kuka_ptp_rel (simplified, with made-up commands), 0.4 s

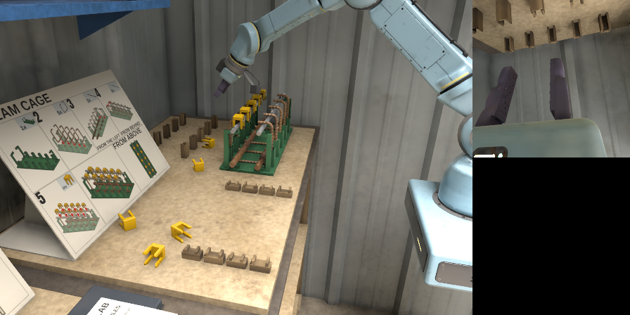R joints 24 43 5 78 3 33 -35, 726 -227 188, 54 -5 -84, 6 100 -2, 41. Torso joints 543. Base. Camera 376 880 468, 24 -89 -39, -97 -26 0

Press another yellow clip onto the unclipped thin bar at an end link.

PTP_REL {A1 -13.12, A2 13.78, A3 -13.98, A4 -22.00, A5 -18.01, A6 32.75, A7 7.22}
SET_torso({t1 1.0})
